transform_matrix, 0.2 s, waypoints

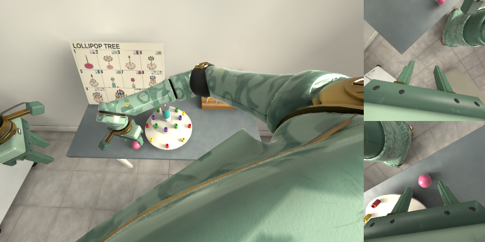R 414 5 71, 0 0 -100, 76 65 0, 62. L 432 219 233, 0 0 -100, -100 -2 0, 48. Base. Head -33 60. Camera 102 -37 639, 42 -28 -86, -55 -83 0
right matrix: -0.649 0.760 -0.004 0.414 0.760 0.649 -0.003 0.005 0.000 -0.005 -1.000 0.071; gripper: 0.062
left matrix: 0.021 -1.000 -0.001 0.432 -1.000 -0.021 -0.003 0.219 0.003 0.001 -1.000 0.233; gripper: 0.048
base: 0.000 0.000 0.000
head: -0.583 1.040

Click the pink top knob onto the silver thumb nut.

right matrix: -0.649 0.761 -0.004 0.415 0.761 0.649 -0.003 0.005 0.000 -0.005 -1.000 0.053
head: -0.580 1.041
